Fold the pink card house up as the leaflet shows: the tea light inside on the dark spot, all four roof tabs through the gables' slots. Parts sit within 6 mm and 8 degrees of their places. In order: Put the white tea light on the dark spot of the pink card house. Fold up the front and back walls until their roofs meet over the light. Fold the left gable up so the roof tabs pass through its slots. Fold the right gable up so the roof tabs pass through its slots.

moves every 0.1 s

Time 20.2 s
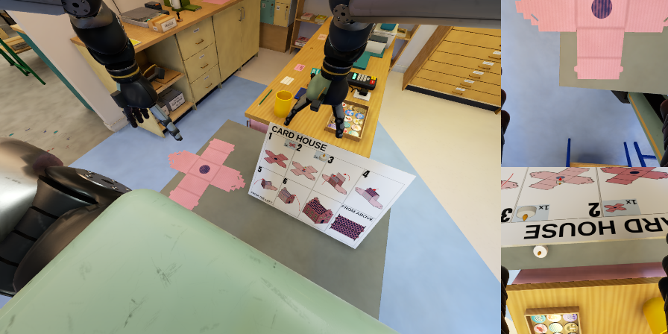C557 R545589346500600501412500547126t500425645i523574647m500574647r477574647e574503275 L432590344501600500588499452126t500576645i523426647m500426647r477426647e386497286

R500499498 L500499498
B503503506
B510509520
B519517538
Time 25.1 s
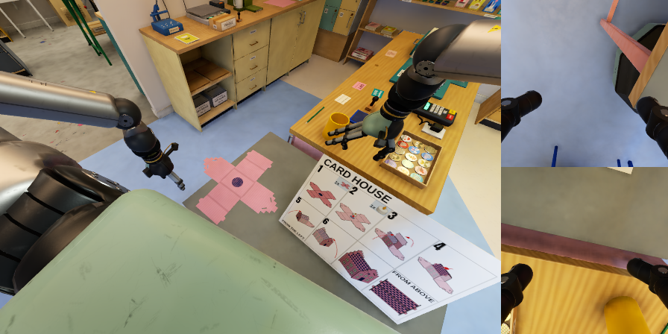C557 R587610338497600501409497542080t500446645i523602630m500543645r477602630e604514265 L422650334500600499587499450080t500554645i523397629m500456645r477398629e376530303

R526523482500498501500t500509498m500495493e523518490 L540507487500509502500t500491498m500504494
R521522481t500509495m500496493e523519488 L545498487500510502500t500491495m500502496
R515517484501499500500t500509492m500498496 L536495490500508502500t500491492
R508510490t500509489 L520496494500504502500t500495497m500503498
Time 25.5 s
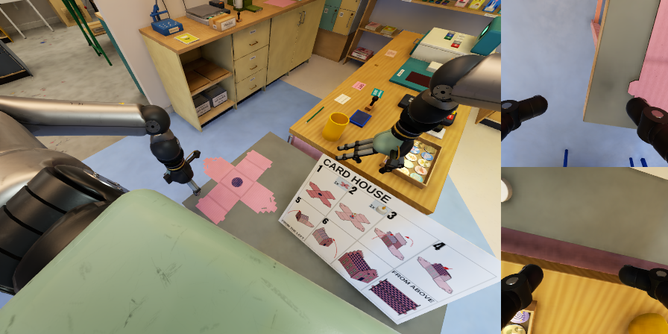C557 R598620331496600502408496540059t500457641i523602630m500534633r477602630e613521260 L441652328498600499579501438062t500543641i523397629m500463638r477398629e377555309

R504505494t500505493 L512498496500502501500t500494503i500502502m500511497r500501501e508527508
R503504495t500503495 L510499496500502500500t500500499i500500499m500499500r500499500e507513508
R504504495t500502496 L511498497500503500500t500497498i500500499m500501500e509506511
R505505494t500502498m500499500 L512498496t500494497i500501501m500505499r500503503e511503513
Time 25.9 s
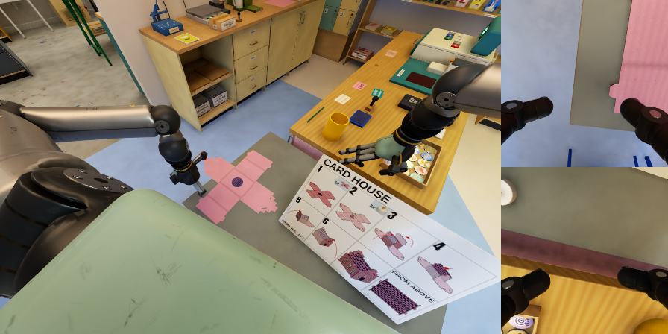C557 R600623329496600502408496539052t500464633i523602630m500533632r477602630e615522259 L446652327498600499576501435055t500539640i523400631m500466637r477397628e380562313

R505505494500499500500t500502502i500499501m500494498r500499501 L512497496500502501500t500500497i500496496m500497501r500501501e512501515
R504504494t500499501i500500499m500501500r500500499 L511497496500502501500t500501497i500496496e511500514
R504504494t500499500 L510498497500502500500e512498513
R504504494t500500498i500501499m500503501r500501499 L510498496500502500500i500498498m500497500e510498512
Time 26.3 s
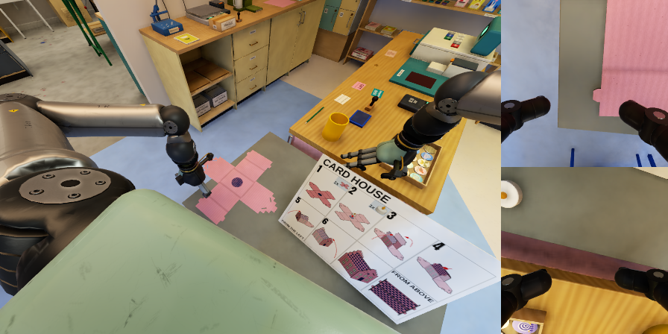C557 R602625327496600502408496539050t500465633i523600631m500532632r477600631e617523258 L451652326497600499574502433055t500538636i523400632m500464638r477398629e384561318

R504505494t500501498i500504496r500504496e505509498 L512497496500503500500e513499514
R507509491500499501500i500504496r500504496e510514495 L519497494500504501500e522498523
R511513487e511514492 L528496492500506502500e534496531
R513516485i500504496r500504496 L534494491500507502500e542493536
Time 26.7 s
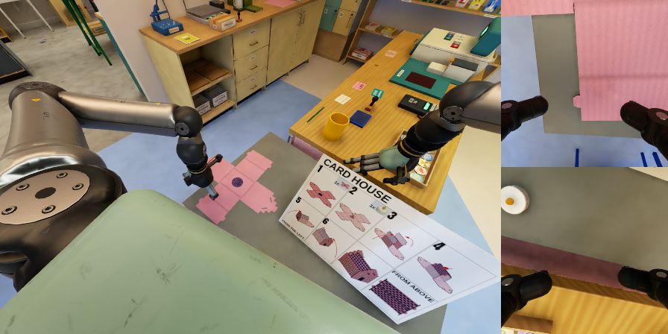C557 R605629323496600502408495538050t500466631i523600632m500533632r477600632e621527255 L459651323495600499570503428057t500538636i523401632m500463637r477398629e394560328

R514518484500499500500i500504496r500504496 L539494490500508502500e550491537
R516522479500498501500i500504496r500504496e515518485 L548493488500510502500e568483539
R520527475e519524480 L557492486500511502500e586471539
R523529474501499501500 L560491485501512502500e595462528
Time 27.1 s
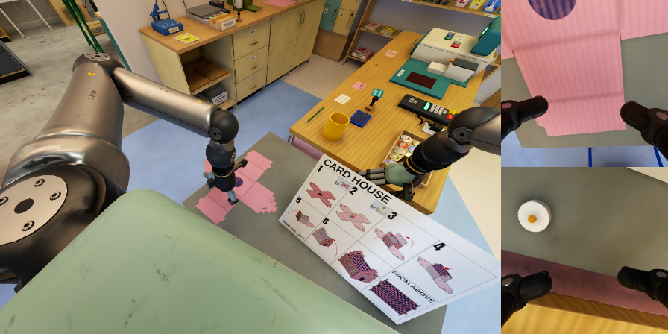C557 R612639315495600502407495536050t500466630i523599632m500533632r477599632e628535248 L480648318493600500558504419057t500538636i523401632m500463637r477398629e423552344

R522528475501498501500e515523481 L559491485501512503500e594457514
R520527475e513524481 L558491485500512502500e589458501
R517523478500499500500 L549492487500510502500e570473494
R508511489 L525496493500506501500e534492495
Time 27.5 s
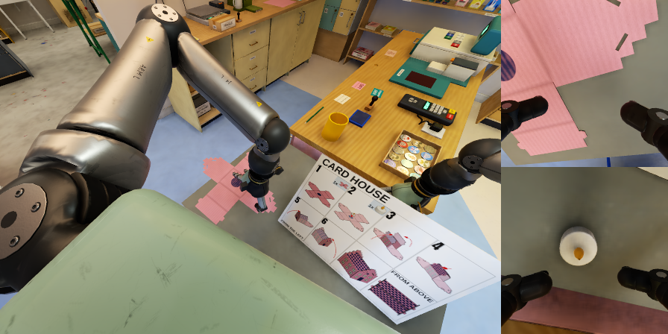C557 R619651306494600502406493535050t500466630i523599632m500533632r477599632e632543239 L502645313489599503545507411057t500538636i523401632m500463637r477398629e459536346

L505499498
hold
hold
hold
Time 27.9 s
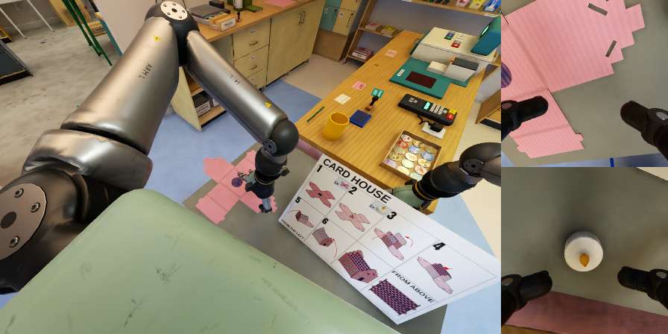C557 R621652305494600502406494534050t500466630i523599632m500533632r477599632e633543239 L506644312489599503542507409057t500538636i523401632m500463637r477398629e462535346

hold
R500499498 L500499499
hold
R499498499
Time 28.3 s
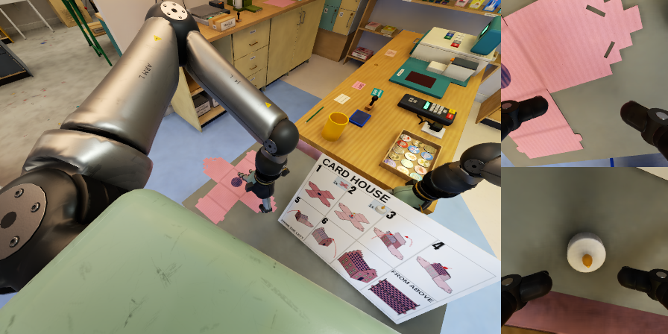C557 R621652305494600502406493534050t500466630i523599632m500533632r477599632e632543239 L506644312489599503542507409057t500538636i523401632m500463637r477398629e461535346

L499499499
R499499499 L499499499
R499500499
R498506500
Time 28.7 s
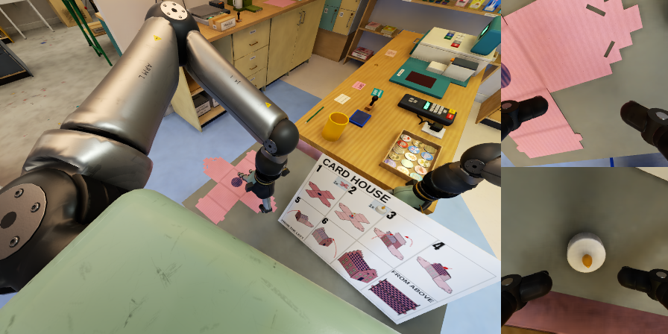C557 R621652305494600502406493534050t500466630i523599632m500533632r477599632e633543239 L506644312489599503542507409057t500538636i523401632m500463637r477398629e462535346

R496514501
R496518501
R497518500
R498514500
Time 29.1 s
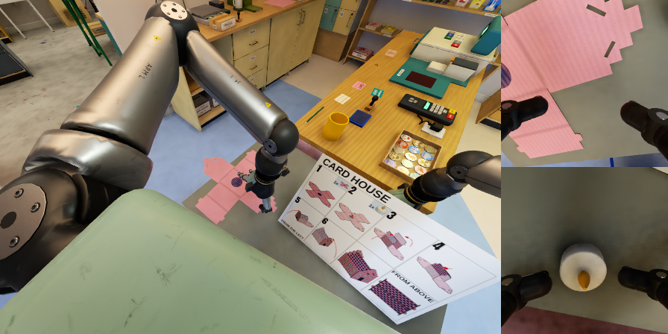C557 R620660305494600502406493534050t500466630i523599632m500533632r477599632e632548241 L506644312489599503542507409057t500538636i523401632m500463637r477398629e462535346

R498511499
R499507499
R499502499
hold
hold
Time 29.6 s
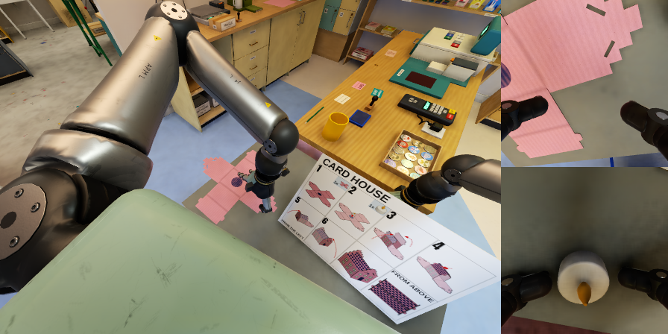C557 R620663305494600502406494534050t500466630i523599632m500533632r477599632e632550242 L506644312489599503542507409057t500538636i523401632m500463637r477398629e462535346

Rt500499500
Rt500500499i500503497m500499499r500503497
Rt500504499m500495499
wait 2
Rm500496499
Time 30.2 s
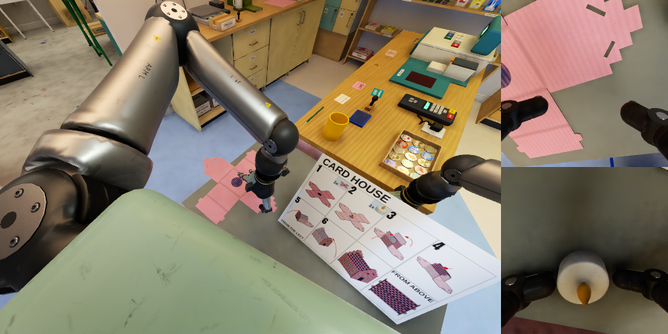C557 R620663305494600502406493534042t500469629i523598633m500529631r477598633e632550242 L506644312489599503542507409057t500538636i523401632m500463637r477398629e462535346

Rt500504500m500495500
Rm500498499
Rt500505499i500503498m500496498r500503498
Rt500502500i500504496m500499500r500504496
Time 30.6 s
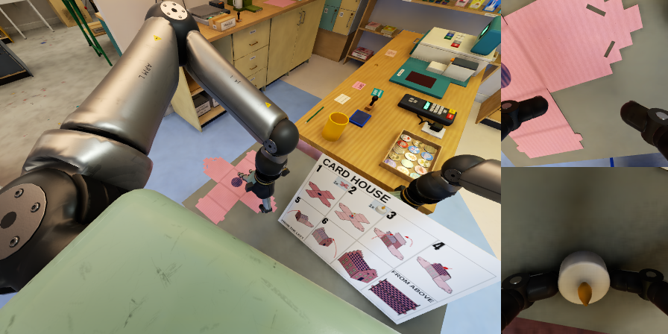C557 R620663305494600502406493534035t500473629i523599632m500525630r477599632e632550242 L506644312489599503542507409057t500538636i523401632m500463637r477398629e462535346

Rt500500499m500498500
Rt500501499i500501499m500495499r500501499
Rt500503498i500494505m500492497r500494505
Rt500504499i500494505m500492497r500494505
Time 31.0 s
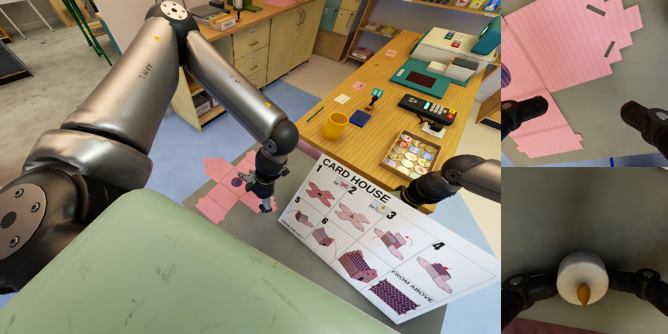C557 R620663305494600502406493534033t500473628i523599632m500523630r477599632e632550242 L506644312489599503542507409057t500538636i523401632m500463637r477398629e462535346

R499497500t500505498i500494505m500492497r500494505
R499493500t500505499i500494505m500494498r500494505
R498485500t500504499i500493505r500493505
R496477502t500503499m500496499
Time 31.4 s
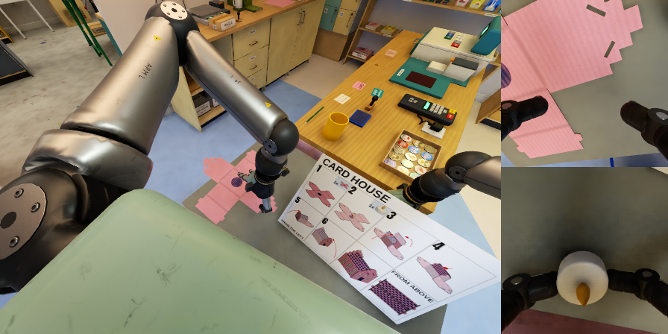C557 R620659305494600502406493534032t500473629i523592638m500523630r477592638e632548241 L506644312489599503542507409057t500538636i523401632m500463637r477398629e462535346

R491473507m500497499e497485505
R485473512t500502500i500498501m500498500r500498501e495485509
R487483510t500501500e494492511
R494493504i500502499m500498500r500502499
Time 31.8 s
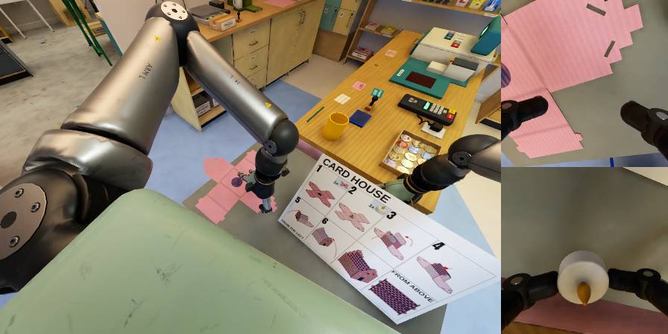C557 R615650309494600502406494534033t500473629i523588640m500524631r477588640e631543243 L506644312489599503542507409057t500538636i523401632m500463637r477398629e462535346

Ri500505497m500498499r500505497
Ri500506496r500506496
Ri500505496m500499499r500505496
Rt500501500i500505496r500505496
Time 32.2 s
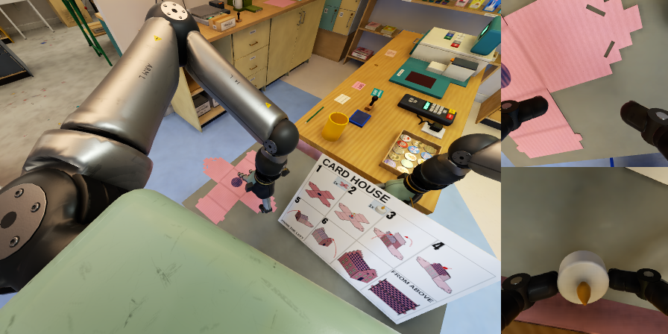C557 R615650309494600502406493534034t500473629i523594636m500524631r477594636e630543243 L506644312489599503542507409057t500538636i523401632m500463637r477398629e462535346

R498499500m500498499
R497499500t500502499m500497499
Rt500503499i500498501m500496499r500498501
Ri500496503r500496503
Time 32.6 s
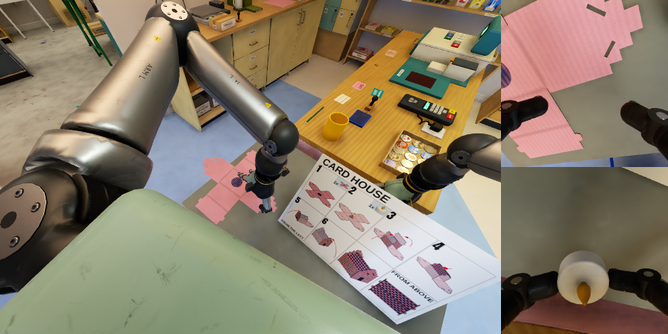C557 R615650309494600502406493534033t500473629i523596635m500524630r477596635e630543243 L506644312489599503542507409057t500538636i523401632m500463637r477398629e462535346

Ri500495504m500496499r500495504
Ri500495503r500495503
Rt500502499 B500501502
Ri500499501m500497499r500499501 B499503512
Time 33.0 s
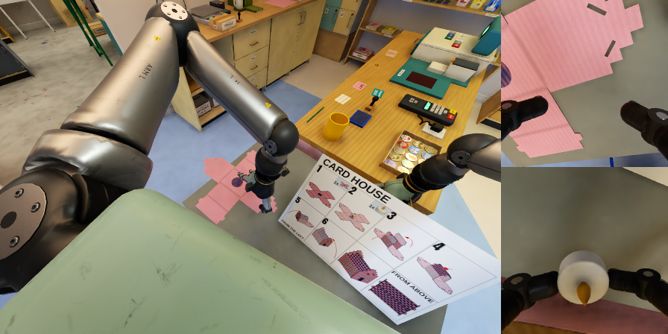C556 R615650310494600502406493534033t500473629i523590638m500523630r477590638e630543243 L506644312489599503542507409057t500538636i523401632m500463637r477398629e462535346

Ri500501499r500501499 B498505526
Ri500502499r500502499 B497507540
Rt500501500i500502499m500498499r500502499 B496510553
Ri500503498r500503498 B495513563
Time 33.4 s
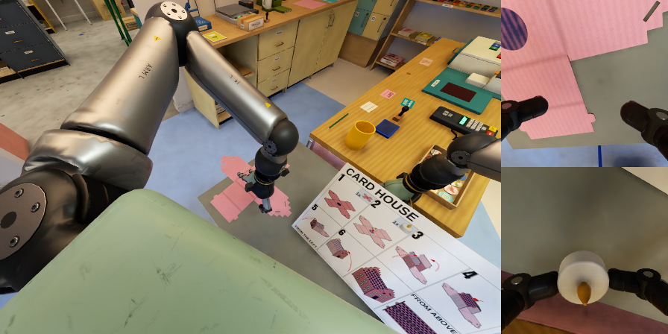C557 R614650310494600502406493534033t500473629i523594637m500524630r477594637e631543240 L505644312489599503542507409057t500538636i523401632m500463637r477398629e465535347

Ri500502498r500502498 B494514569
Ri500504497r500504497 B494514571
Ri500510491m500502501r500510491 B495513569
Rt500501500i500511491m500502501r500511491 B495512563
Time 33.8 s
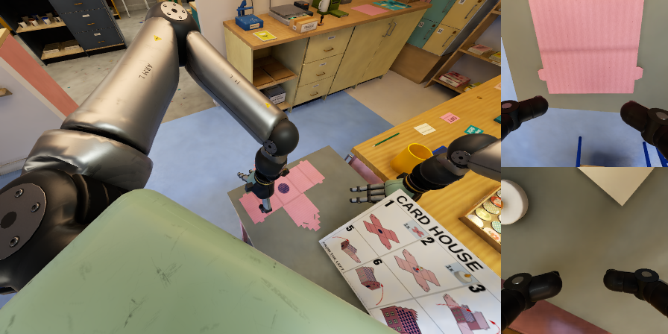C557 R615650309494600502406494534032t500474629i523597634m500523630r477597634e632543239 L506644312489599503542507409057t500538636i523401632m500463637r477398629e466535346

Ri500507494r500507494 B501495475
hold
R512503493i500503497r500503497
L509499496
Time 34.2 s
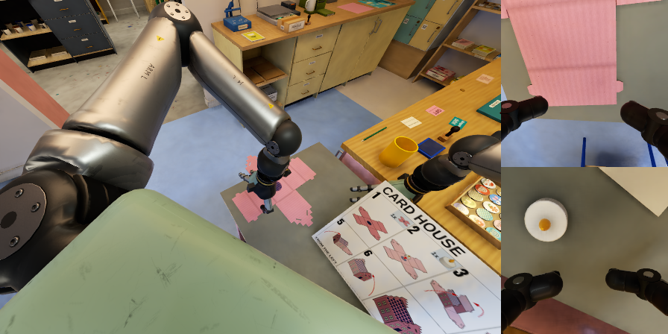C556 R614651310492600502406492534032t500474629i523601631m500524631r477601631e626543245 L505644312488599503541508409057t500538636i523401632m500463637r477398629e459535347

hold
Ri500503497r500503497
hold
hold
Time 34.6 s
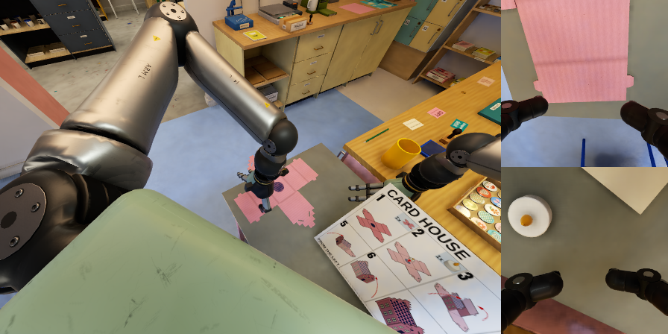C557 R615649309494600502406494534032t500474629i523600631m500524631r477600631e632543243 L506644312489599502542507409057t500538636i523401632m500463637r477398629e463535345

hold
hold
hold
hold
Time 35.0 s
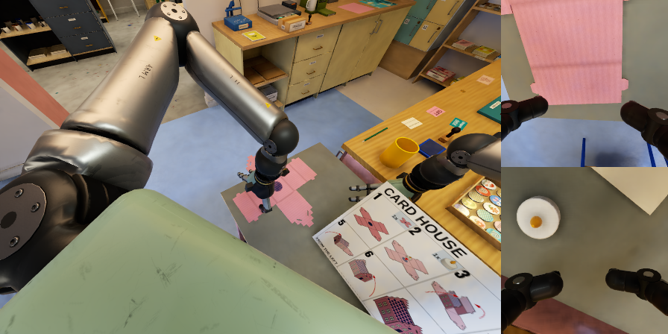C557 R615650310494600502406493534032t500474629i523600631m500524631r477600631e630543244 L506644312489599503542507409057t500538636i523401632m500463637r477398629e461535346

hold
hold
hold
R504501490500503500500t500497500m500504500
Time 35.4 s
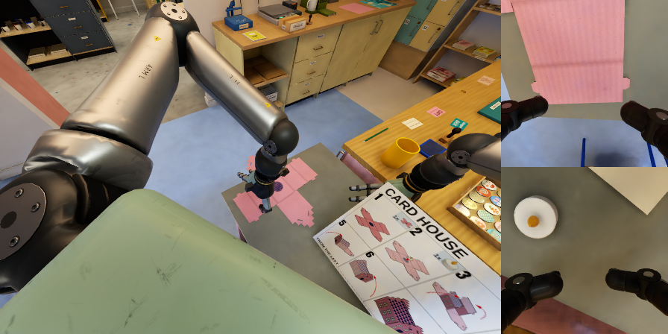C557 R615650310494600502406493534032t500474629i523600631m500524631r477600631e630543244 L506644312489599503542507409057t500538636i523401632m500463637r477398629e462535346

R508504481500506500500t500493500m500507500
R509505477500507500500t500491501m500509501
R508506478500507500500
R507509483500506500500m500504501
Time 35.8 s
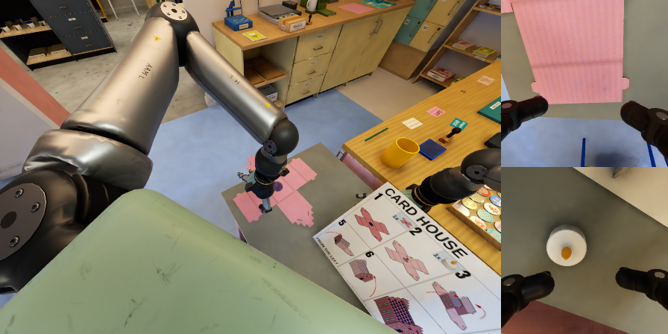C556 R619653300494600503411493544048t500467630i523600631m500532631r477600631e634544236 L506644312489599503542507409057t500538636i523401632m500463637r477398629e462535346

R505513487500504500500
R502516493
R500518497
R499515499
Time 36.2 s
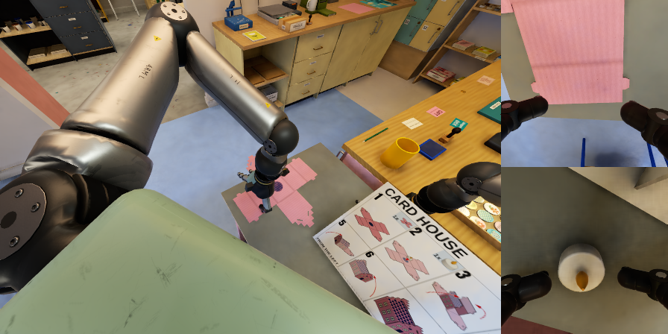C557 R620661298494600503412493546050t500465630i523600631m500533632r477600631e635548234 L506644312489599503542507409057t500538636i523401632m500463637r477398629e462535346

R499511499
R499506499
hold
R499499500
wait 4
R499499500t500500501
hold
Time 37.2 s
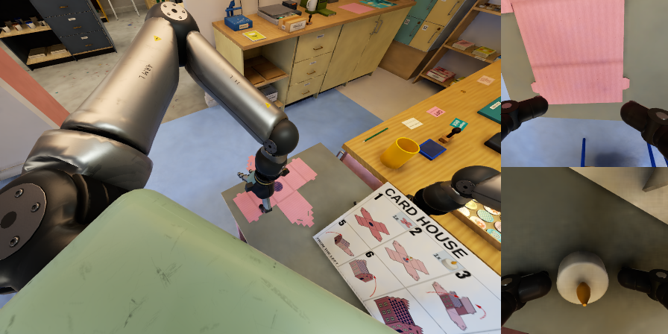C557 R620663298494600503412493546050t500465630i523600631m500533632r477600631e635550234 L506644312489599503542507409057t500538636i523401632m500463637r477398629e462535346

hold
R499499500t500502499i500502498m500498499r500502498
Rt500505498m500495499
hold
R500499499
